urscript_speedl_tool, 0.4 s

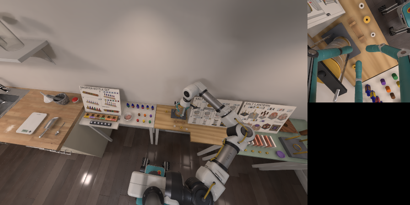R 243 813 451, 1 100 1, -94 1 -33, 33, tips 0 -22 199, 21 12 199, -20 11 199. Base. Camera 1875, 0 82 57, 100 0 0

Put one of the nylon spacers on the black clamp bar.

speedl(in_tool([0.064, 0.084, 0.211, -0.01, 0.00, -0.05]), a=5)
rq_move(208)
set_thumb([0.000, -0.001, -0.001])
set_index([-0.005, -0.002, 0.000])
set_middle([0.000, 0.003, 0.000])
set_base([0.000, 0.000, 0.000])
